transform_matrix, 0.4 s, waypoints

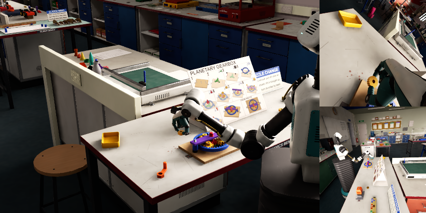R 527 -362 80, -8 0 -100, 76 -65 -7, 15, tips 17 25 107, 17 66 108, 6 45 63, -10 43 56, -22 42 51. Base. Camera 170 1209 885, 26 -89 -38, -96 -27 -3
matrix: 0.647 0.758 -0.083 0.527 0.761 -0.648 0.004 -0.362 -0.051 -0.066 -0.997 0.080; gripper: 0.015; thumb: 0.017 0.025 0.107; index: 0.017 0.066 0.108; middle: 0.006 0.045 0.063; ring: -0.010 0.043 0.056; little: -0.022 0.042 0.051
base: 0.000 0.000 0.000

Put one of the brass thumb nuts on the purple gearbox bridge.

matrix: 0.645 0.764 -0.023 0.467 0.764 -0.645 -0.006 -0.335 -0.019 -0.014 -1.000 0.092; gripper: 0.000; thumb: 0.018 0.034 0.103; index: 0.019 0.056 0.104; little: -0.021 0.041 0.051
